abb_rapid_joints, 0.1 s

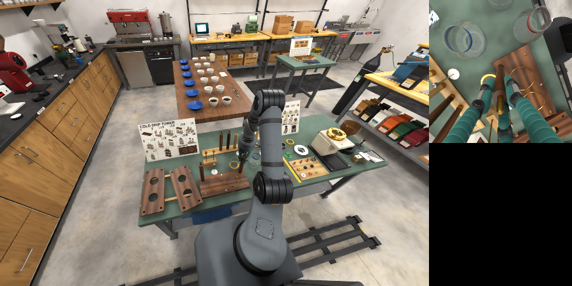R joints 35 -23 43 114 -7 26 -122, 525 -164 179, 0 -1 -100, -97 -25 0, 25. Torso joints 874. Base. Camera 18 150 947, 66 -16 -73, -23 -97 0
MoveAbsJ [35.0,-23.0,43.2,114.4,-7.5,25.7,-122.1], vmax, fine, tool0;
g_MoveTo 24.7;
Set_torso [873.7];
Set_base [0.0,0.0,0.0];

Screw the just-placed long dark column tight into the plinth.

MoveAbsJ [32.6,-19.3,42.9,115.3,-6.1,25.1,-100.3], vmax, fine, tool0;
g_MoveTo 14.8;
